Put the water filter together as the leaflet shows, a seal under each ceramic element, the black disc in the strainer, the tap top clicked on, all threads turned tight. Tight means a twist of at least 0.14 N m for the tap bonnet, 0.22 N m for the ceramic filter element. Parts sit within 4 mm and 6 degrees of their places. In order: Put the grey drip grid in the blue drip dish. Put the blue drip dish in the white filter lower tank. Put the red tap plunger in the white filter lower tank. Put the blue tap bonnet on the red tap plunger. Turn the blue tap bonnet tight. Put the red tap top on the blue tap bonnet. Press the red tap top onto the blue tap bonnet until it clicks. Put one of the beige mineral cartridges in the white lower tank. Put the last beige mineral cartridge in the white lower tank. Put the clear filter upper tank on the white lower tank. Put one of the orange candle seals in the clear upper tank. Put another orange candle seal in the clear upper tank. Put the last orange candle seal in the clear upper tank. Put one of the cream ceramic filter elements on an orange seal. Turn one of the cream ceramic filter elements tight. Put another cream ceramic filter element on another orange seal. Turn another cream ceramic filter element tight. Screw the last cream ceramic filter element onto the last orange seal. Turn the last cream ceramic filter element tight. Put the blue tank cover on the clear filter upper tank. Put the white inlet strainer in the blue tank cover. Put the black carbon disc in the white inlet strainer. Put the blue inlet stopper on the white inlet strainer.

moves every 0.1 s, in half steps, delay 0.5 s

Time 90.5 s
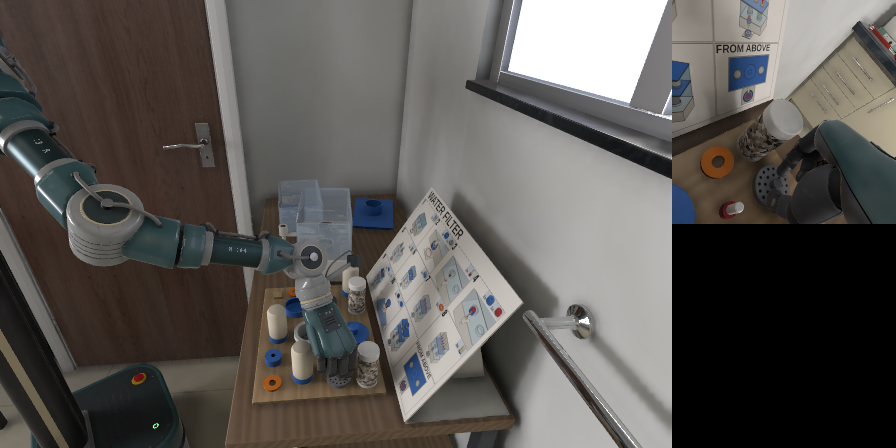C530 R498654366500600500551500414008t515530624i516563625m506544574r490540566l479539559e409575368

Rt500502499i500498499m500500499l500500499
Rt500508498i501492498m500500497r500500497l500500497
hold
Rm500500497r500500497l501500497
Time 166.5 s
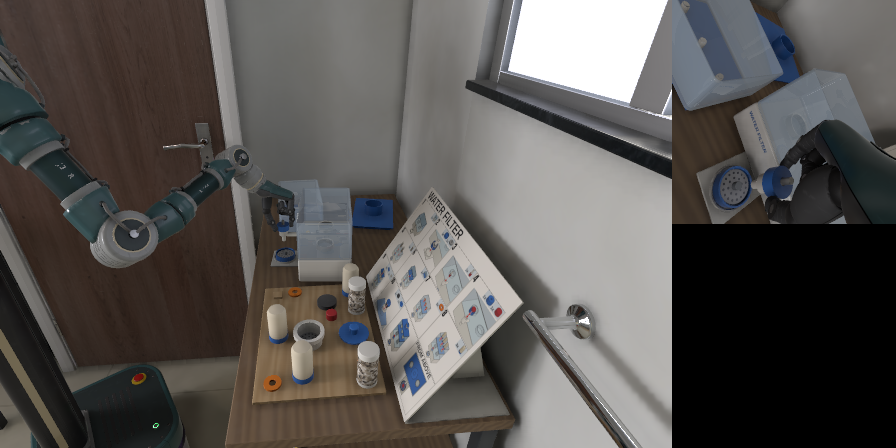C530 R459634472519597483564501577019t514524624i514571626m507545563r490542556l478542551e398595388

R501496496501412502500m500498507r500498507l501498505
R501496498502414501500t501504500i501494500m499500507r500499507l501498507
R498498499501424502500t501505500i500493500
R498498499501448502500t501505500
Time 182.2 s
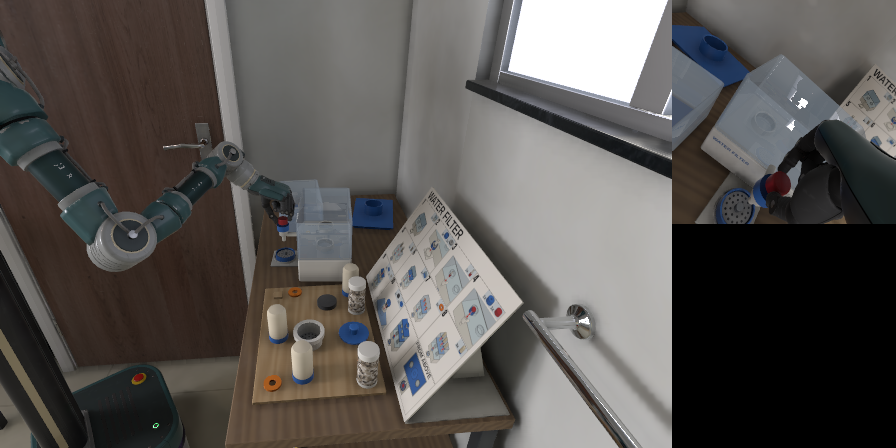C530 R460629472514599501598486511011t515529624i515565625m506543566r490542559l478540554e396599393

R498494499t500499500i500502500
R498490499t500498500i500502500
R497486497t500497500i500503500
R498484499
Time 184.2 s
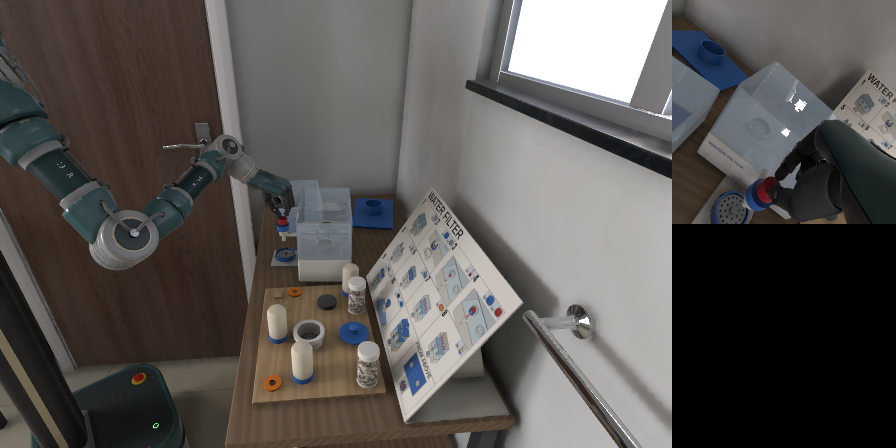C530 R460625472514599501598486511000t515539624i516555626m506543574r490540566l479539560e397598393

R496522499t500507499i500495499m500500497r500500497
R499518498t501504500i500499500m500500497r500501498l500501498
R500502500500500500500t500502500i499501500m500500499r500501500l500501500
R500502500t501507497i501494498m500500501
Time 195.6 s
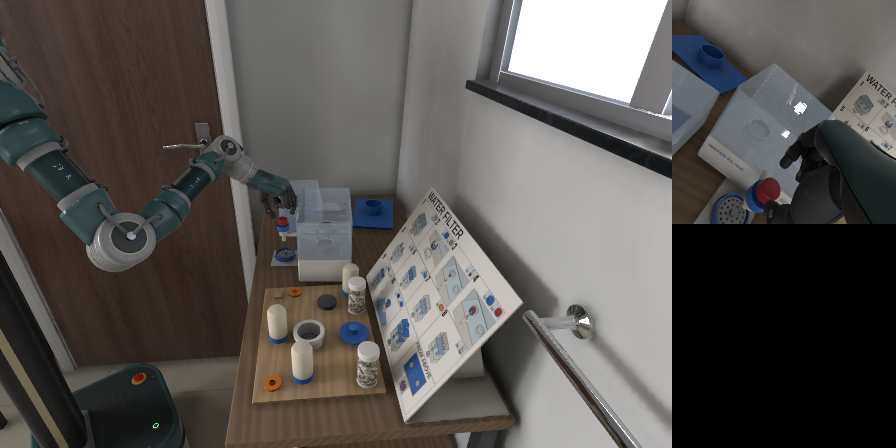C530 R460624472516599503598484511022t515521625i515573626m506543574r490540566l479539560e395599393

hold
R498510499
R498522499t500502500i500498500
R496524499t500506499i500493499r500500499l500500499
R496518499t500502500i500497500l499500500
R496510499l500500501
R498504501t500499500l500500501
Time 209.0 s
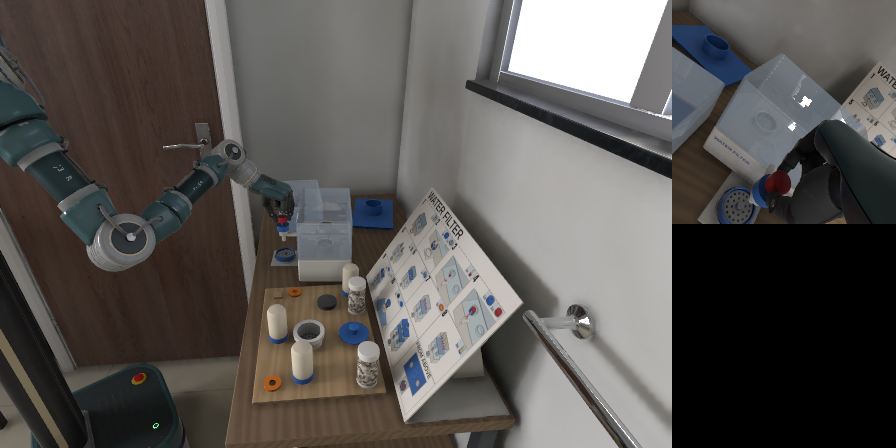C530 R460628472511599503599489511009t516529624i515563626m507545562r490543556l478542551e394600394

hold
R498500499
R498502499
R498506499
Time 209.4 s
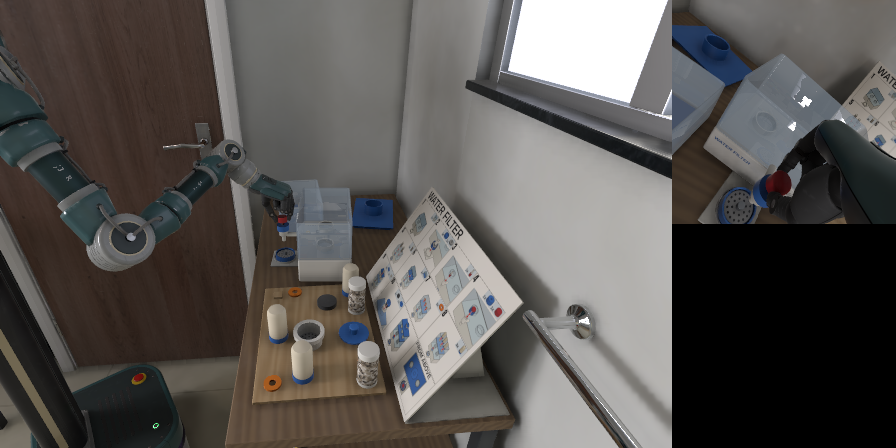C530 R460628472511599503599489511010t514529624i515563625m507545562r490543556l478542551e394600394

R498508499
hold
Rt503517495
hold
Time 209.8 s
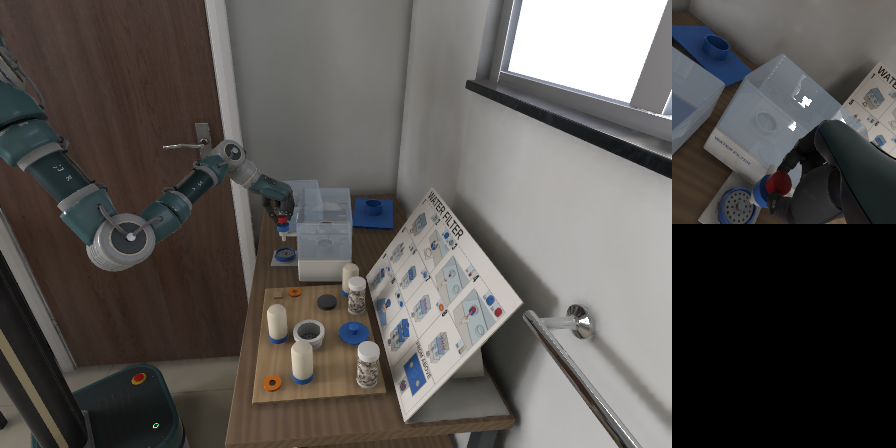C530 R460628472511599503599489511010t514529624i516562625m507545562r490543556l478542551e394600394

hold
R498500501
hold
R498500501500498500500t501509498i501492498
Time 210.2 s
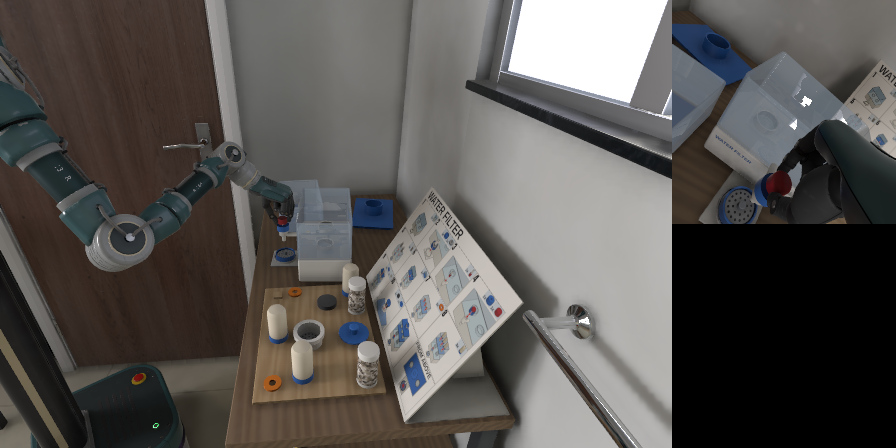C530 R460629472511599503599489511010t514529624i516562625m507545562r490543556l478542551e394600394

Rt499500500i500499500
R498498499500498500500t500499500i500501500
Rt500499500i500501500
Rt500499500i500502500
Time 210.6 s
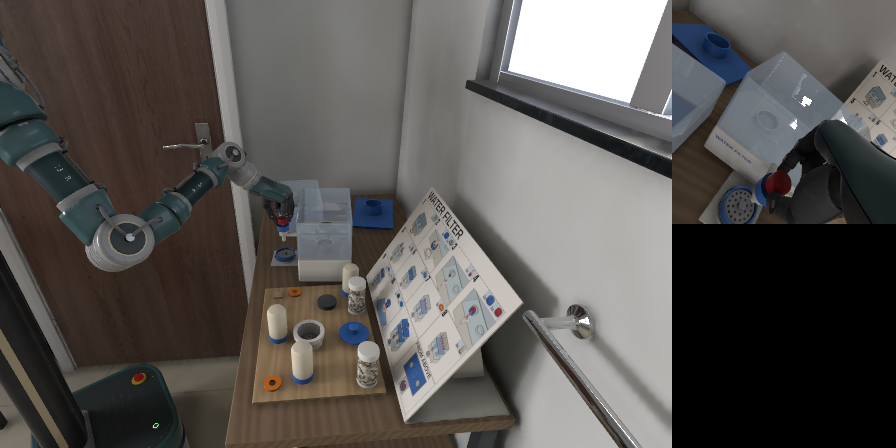C530 R460629472511599503599489511010t515529624i516562625m507545562r490543556l478542551e394600394

Rt500498500i500502500
R496490501t501495500i500506500m500499504r500500503l500499503
R498474501500502500500t501496500i500505500m500499506r500499504
R498450501t501498500m499501507r500498507l501498506
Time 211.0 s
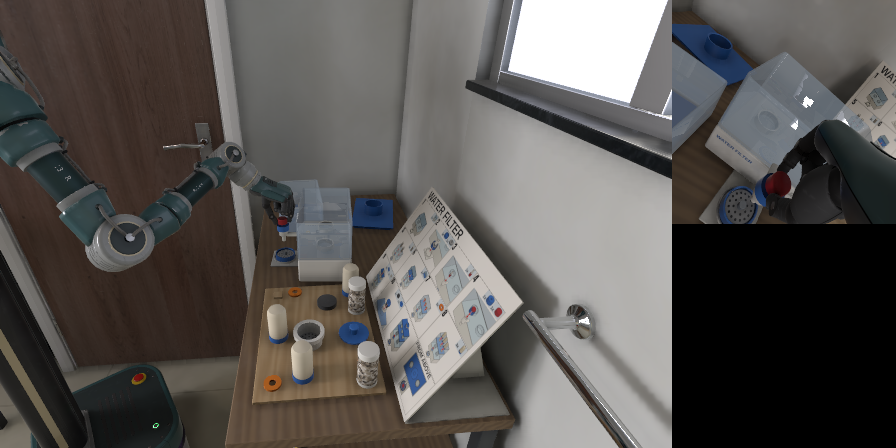C530 R460629472510599503599489512013t515527624i515565626m507545562r490543556l478542551e394600394

R498430501m499500506l501499504
R504412495t500496500i500505500m500500506r500500503l500500503
R513398483500502500500t500491500i500510500m500499504r500500502l500500502
R533412459499504502500t500491500m500500502r500500502
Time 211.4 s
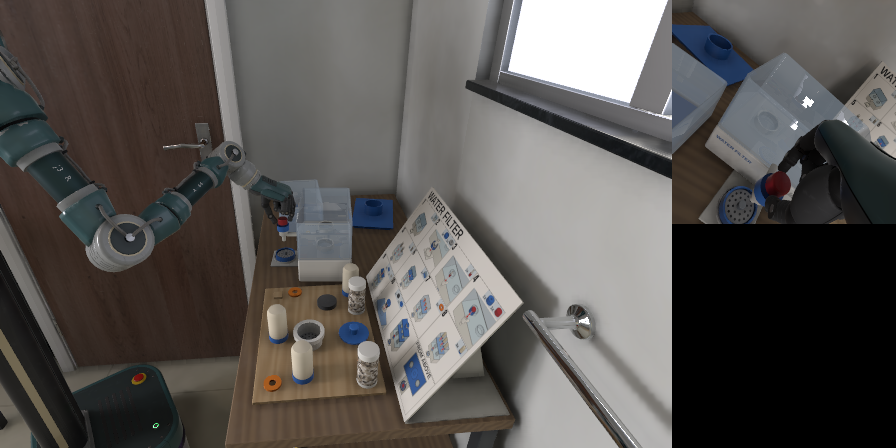C530 R460627472511599503599489512019t515523624i515569626m507544566r490542558l478541553e394600394

R557448431499504504500m500500501e533464464
R576482410496504505500r500500502l501500501
R583502401498506506500
R580516405498506506500
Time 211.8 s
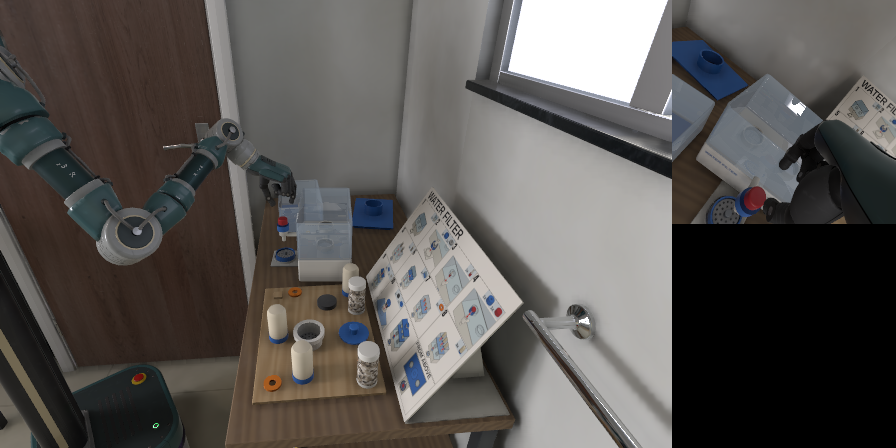C530 R462607470511599503599489510028t515517624i515577626m506543573r490541564l478540558e400596396

R577530408499504504500
R573544413499504504500
R570558416499506504500
R565568419
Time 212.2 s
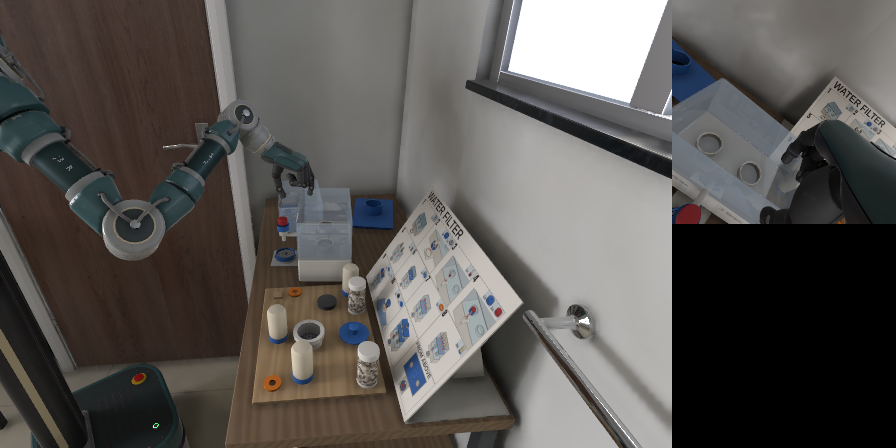C530 R476604453507600501600493507034t515513624i515580626m506544574r490541566l479539559e405590387

R562572422498504501500
R556568431498504501500r500499500
R548556443499504502500
R535544458
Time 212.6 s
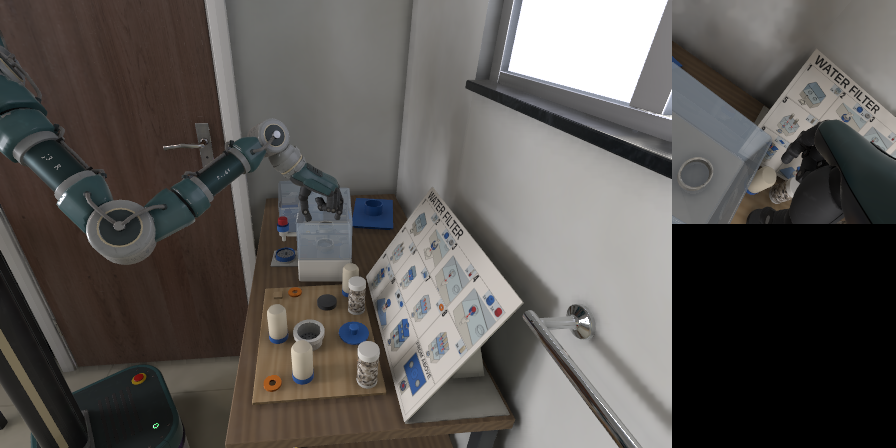C530 R493613434503600500600497504034t515513624i515581626m506544574r490541566l479540559e406586380

R523528471498502499500
R511516484
R502504494
hold
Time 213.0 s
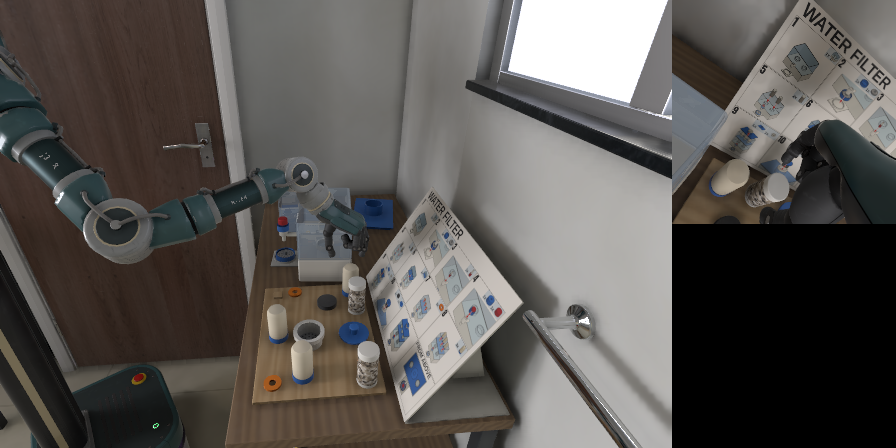C530 R505627420500600500600500501034t515513624i515581626m506544574r490540566l479540559e407585380

hold
hold
R498510499
R498522499t500503500i500497500
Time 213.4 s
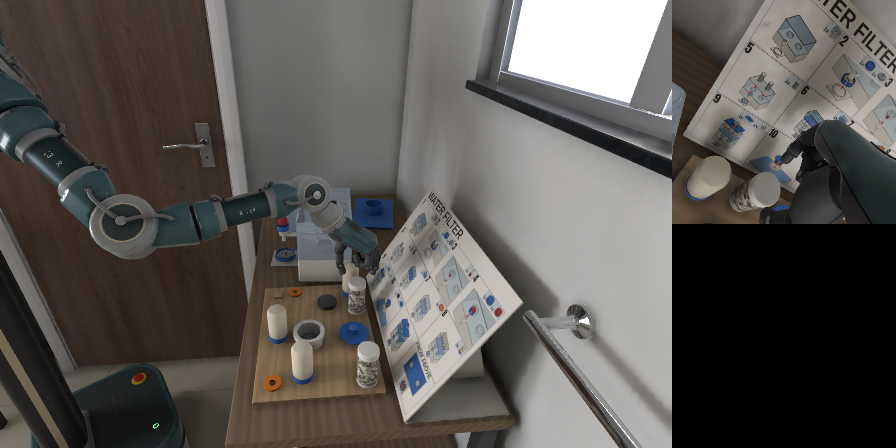C530 R509631415500600499600500500034t515513624i515581626m506544574r490540566l479540559e408584381

R496528501
R496528501t500509499i500491499m500500498r500501498l500500499
R496526501t500501500i500498500m500500501r500501500l500500501
R498518501t500506499i500493499m500500499r500500499l500500499
R498508499t500500501i500499500m500500501r500500501l500499501
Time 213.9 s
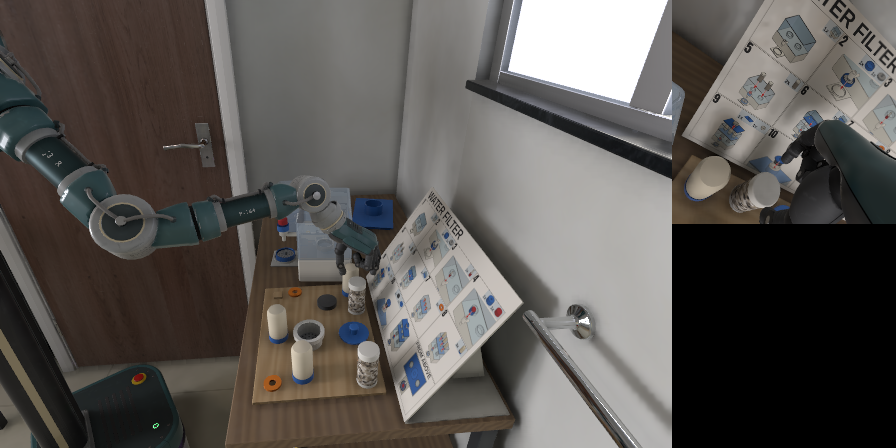C530 R509634415500600499600500500034t515513624i515580626m506544574r490540566l479540559e408584381

Rt500506500i500495500
R496498501t500498500
Ri500496500
Rt500505499i500496499
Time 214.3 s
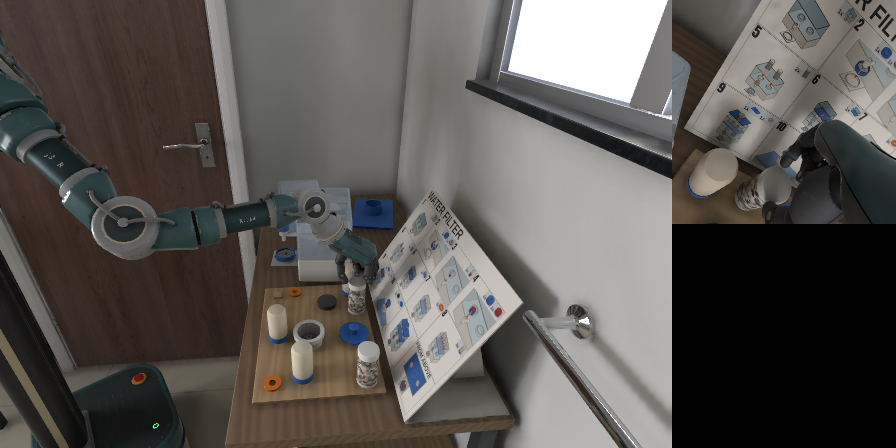C530 R509639415500600499600500500025t515518624i515574625m506543574r490541566l479540559e407586383

Rt500513498i501490497m500500497r500500497l500501498
Rt501519497i502485496l501500497
Ri502484496m500500497r500500497l501501497
Ri502484496m500500497r500500497l501501497
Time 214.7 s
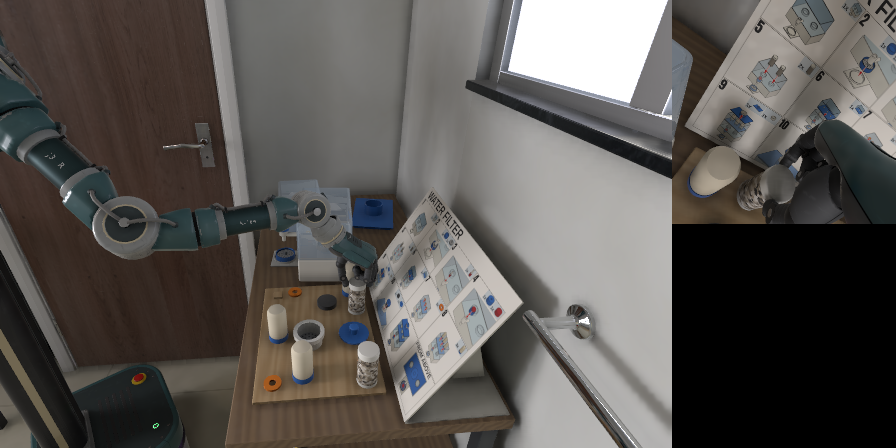C530 R509640415500600499600500500024t515518624i515571626m506543574r490540566l479539560e407586383

Rm500500497r500500497
Rm500500497r500500497l500500498
R498496499m500500497r500500497l500500498
R498482499
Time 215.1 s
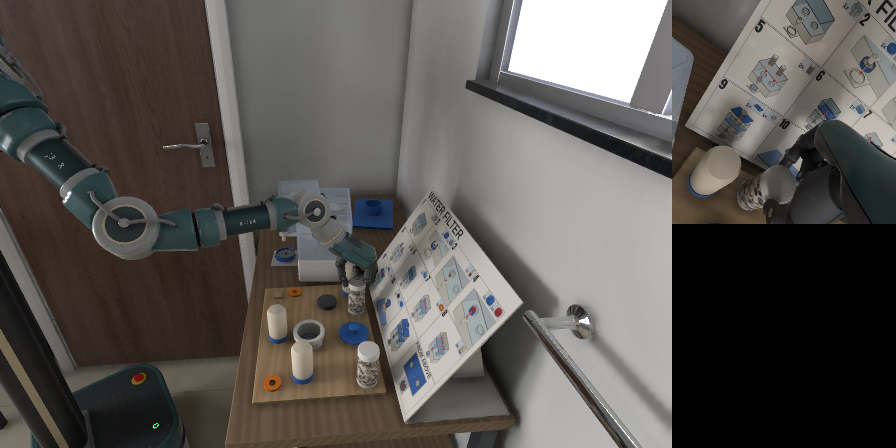C530 R509640415500600499600500500020t515522624i515570625m506543571r490540564l479539557e407586383

R498464501m500500497r500501497l500501498
R498438501
R496416499e514476479
R498392499m500501498r499501499l500501499e519468478
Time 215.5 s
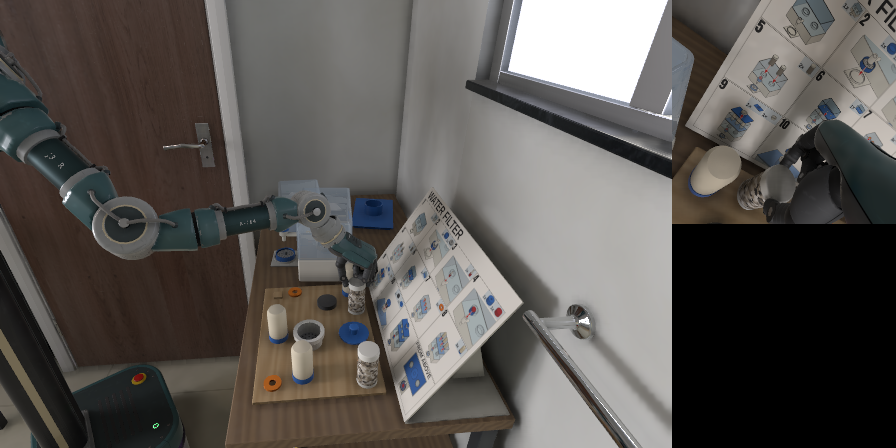C530 R509640415500600499600500500020t515522624i515570625m506544567r490540560l479540554e407586383

R498378501e523464484
R498368501e528460491
R496368505r500501499e530458498
R491374524e532460511
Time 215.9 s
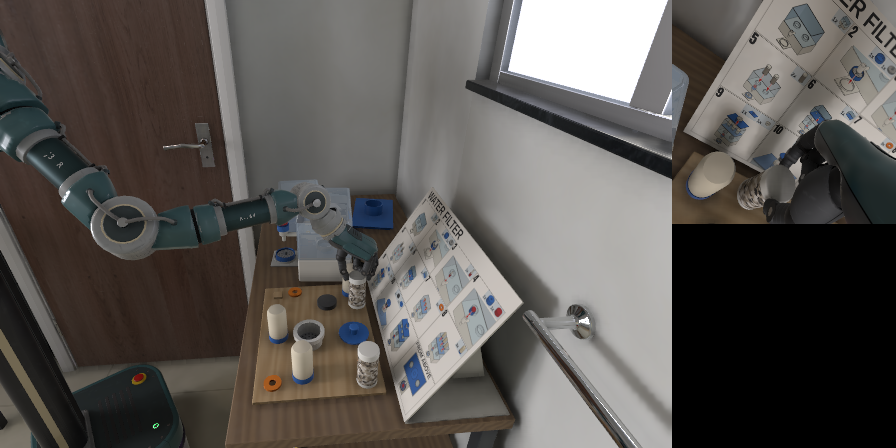C530 R509628415500600499600500500020t515522624i515570625m506544564r490541557l479541552e408583380

R484388549
R474420582
R467454607
R463488619
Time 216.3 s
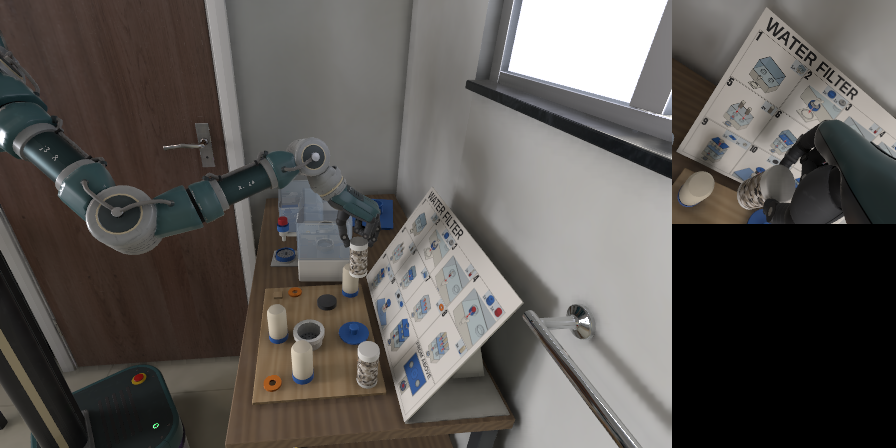C530 R509606415500600499600500500021t515522624i515570625m506545563r490542557l478542551e413575377

R465510621
R463532619
R465548613
R467564605
